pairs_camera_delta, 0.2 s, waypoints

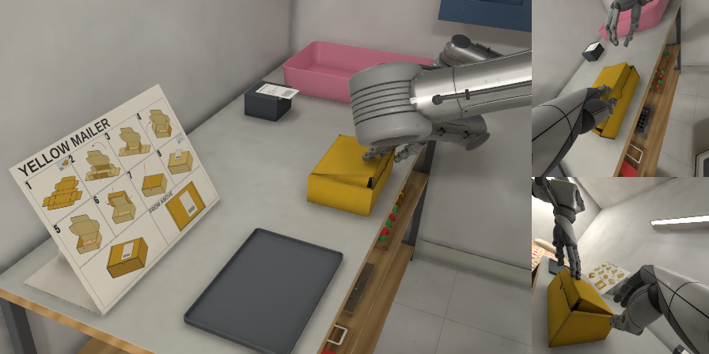R 313 -166 1445, -59 81 6, -64 -42 -64, 23, tips 15 31 135, 25 70 136, 6 70 135, -11 70 131. L 311 4 1221, 5 92 39, 46 32 -82, 40, tips 30 -105 101, 29 -155 104, 5 -167 108, -19 -156 105. Base. Camera 1512, 2 -85 -52

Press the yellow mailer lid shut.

R: position x=+0 y=+0 z=+0 rotation rx=-0.1 ry=+0.0 rz=+0.1 grip=+1 thumb thumb_x=+0 thumb_y=+0 thumb_z=+0 index index_x=+0 index_y=+0 index_z=+0 middle middle_x=+0 middle_y=+0 middle_z=+0 ring ring_x=+0 ring_y=+0 ring_z=+0 | L: position x=+5 y=+20 z=+8 rotation rx=-0.3 ry=+0.1 rz=-0.1 grip=-1 thumb thumb_x=+0 thumb_y=+0 thumb_z=+0 index index_x=+0 index_y=+1 index_z=+1 middle middle_x=+0 middle_y=+1 middle_z=+2 ring ring_x=+0 ring_y=+0 ring_z=+0 | base forward=+0 left=+0 turn_left=+0.0
